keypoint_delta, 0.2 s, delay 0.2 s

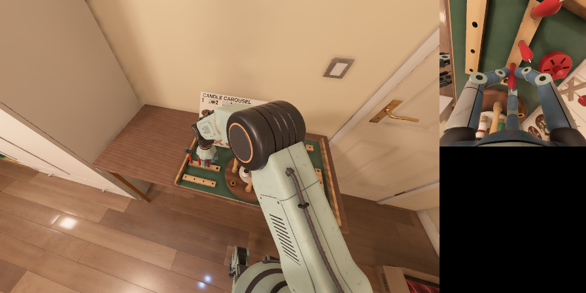R -63 672 394, 0 100 0, 40 0 92, 10, tips 0 -14 147, 10 6 147, -11 6 147. Base. Camera 743, 0 81 59, 100 0 0

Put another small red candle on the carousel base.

R500487499504499509496499491t500508496i489494492m512493493 B500500500
